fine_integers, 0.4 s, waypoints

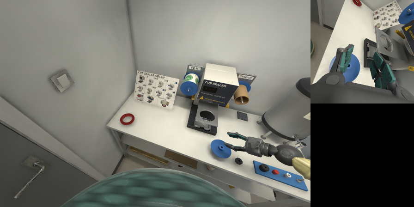R 488 -422 189, 55 60 -58, 83 -43 34, 56. Base. Camera 131 5 841, 70 5 -72, 7 -100 0
48797,-42184,18943,-21345,-15633,-13334,5647,0,0,0

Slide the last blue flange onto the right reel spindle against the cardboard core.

46780,-44771,13417,-22260,-11019,-11707,5649,-1,0,-2
